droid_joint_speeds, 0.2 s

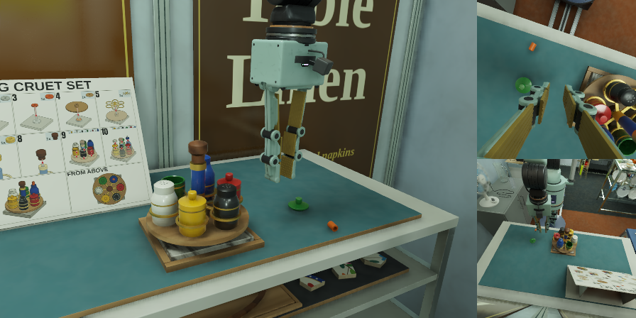R joints -3 34 109 1 38 -8, 748 44 134, -1 1 -100, -17 98 2, 29. Torso joints 161. Camera 174 451 381, 83 -45 -32, -47 -88 3

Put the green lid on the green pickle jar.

[0.25, 0.20, -0.14, 0.00, -0.06, -0.25, 0.83, 0.000]
